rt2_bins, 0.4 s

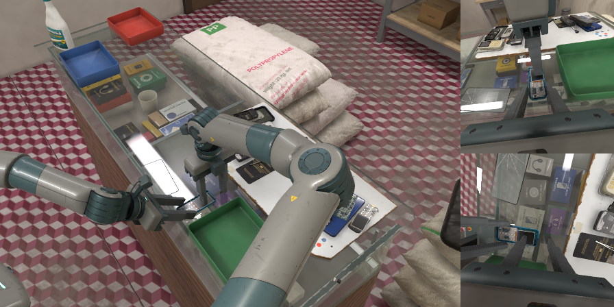R 644 -162 19, 0 0 -100, 73 -69 0, 56. L 585 -94 17, 54 -52 -66, -69 -72 0, 46. Camera -62 -363 934, 68 14 -72, 17 -99 -4

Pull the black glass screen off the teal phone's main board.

0 121 136 130 128 128 128 143 128 128 128 128 128 128 183
